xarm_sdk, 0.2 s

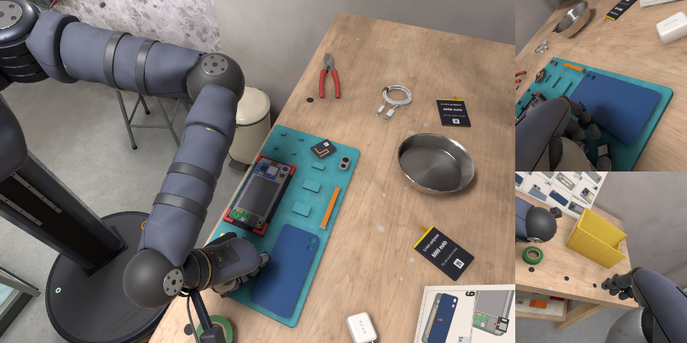R 373 13 280, 0 0 -100, 100 0 0, 96, tips 15 -12 123, 21 106 124, 4 106 125, -13 107 122, -28 104 102. L 535 283 16, 0 0 -100, -8 -100 0, 13, tips 17 -27 106, 17 -66 108, 6 -43 74, -10 -40 66, -21 -39 60. Base. Camera 700 217 616, -45 33 -83, 66 75 -6
right.set_servo_cartesian([372.9, 13.0, 279.9, -180.0, -0.1, 90.0])
right.set_gripper_position(850)
right.move_thumb(14.9, -12.0, 123.1)
right.move_index(21.1, 105.6, 124.2)
right.move_middle(3.9, 106.3, 125.3)
right.move_ring(-12.6, 106.7, 121.6)
right.move_little(-28.2, 104.4, 102.2)
left.set_servo_cartesian([534.6, 283.4, 15.5, -179.9, -0.1, -4.7])
left.set_gripper_position(113)
left.move_thumb(16.9, -27.0, 106.1)
left.move_index(17.3, -66.4, 107.9)
left.move_middle(6.4, -43.2, 73.8)
left.move_ring(-9.6, -40.4, 66.0)
left.move_little(-21.1, -39.3, 59.7)
base.move(0.0, 0.0, 0.0)

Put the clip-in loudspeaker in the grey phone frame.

right.set_servo_cartesian([373.1, 13.3, 280.3, -180.0, -0.1, 90.0])
left.set_servo_cartesian([534.5, 283.4, 8.0, -179.9, -0.1, -4.4])
left.set_gripper_position(111)
left.move_thumb(17.7, -27.4, 106.4)
left.move_index(17.9, -66.9, 107.9)
left.move_middle(6.3, -43.2, 74.0)
left.move_ring(-9.6, -40.5, 66.0)
left.move_little(-21.0, -39.5, 59.1)
base.move(0.2, 0.0, 0.0)
